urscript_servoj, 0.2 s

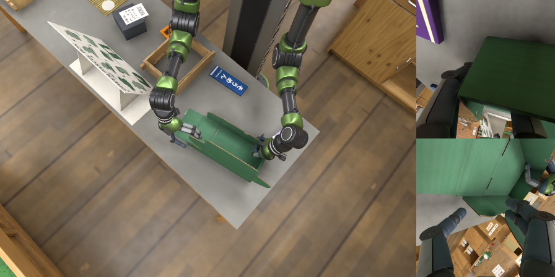R joints -21 19 79 8 -75 -92, 586 94 60, -2 79 -62, -51 53 68, 70, tips 0 -44 146, 12 43 146, -12 43 147. L joints 31 0 102 31 -85 159, 435 330 19, -19 -37 -91, 98 -4 -19, 0, tips 0 5 143, 12 -8 146, -12 -10 145. Torso joints 636. Base. Camera 837 281 1167, -26 -12 -96, -54 84 5
servoj([-0.3584, 0.3361, 1.3753, 0.1415, -1.3092, -1.6132]) # right
rq_move(114) # right
set_thumb([0.000, -0.044, 0.146]) # right
set_index([0.012, 0.043, 0.146]) # right
set_middle([-0.012, 0.043, 0.147]) # right
servoj([0.5398, 0.0012, 1.7744, 0.5464, -1.4883, 2.7704]) # left
rq_move(255) # left
set_thumb([0.000, 0.005, 0.143]) # left
set_index([0.012, -0.008, 0.146]) # left
set_middle([-0.012, -0.010, 0.145]) # left
set_torso([0.636])
set_base([0.000, 0.000, 0.0000])

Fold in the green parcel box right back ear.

servoj([-0.4698, 0.3076, 1.4341, -0.0180, -1.3669, -1.3810]) # right
rq_move(113) # right
set_thumb([0.000, -0.045, 0.145]) # right
servoj([0.5404, -0.0004, 1.7692, 0.5477, -1.4837, 2.7659]) # left
set_thumb([0.000, -0.020, 0.127]) # left
set_index([0.012, 0.018, 0.132]) # left
set_middle([-0.012, 0.011, 0.134]) # left
set_base([0.000, 0.000, -0.0003])
